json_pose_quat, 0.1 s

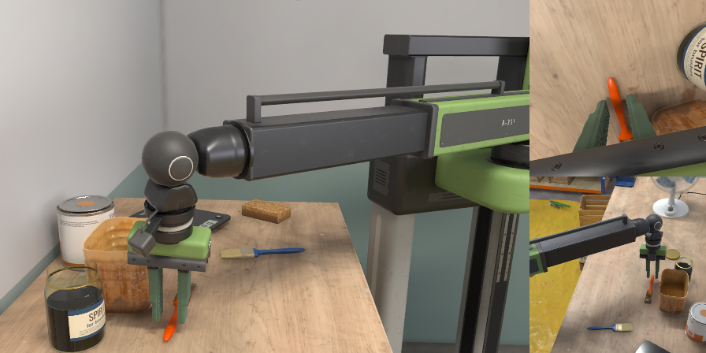R 213 -836 915, -19 0 -98, -39 -92 7, 26. Camera 930 -949 1329, -90 33 -27, 34 94 2
{"arm": {"position": [0.213, -0.836, 0.915], "rotation": [0.017, 0.975, -0.199, -0.093], "gripper": 0.026}}

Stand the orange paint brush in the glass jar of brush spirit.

{"arm": {"position": [0.215, -0.836, 0.917], "rotation": [-0.008, 0.974, -0.196, -0.116], "gripper": 0.040}}
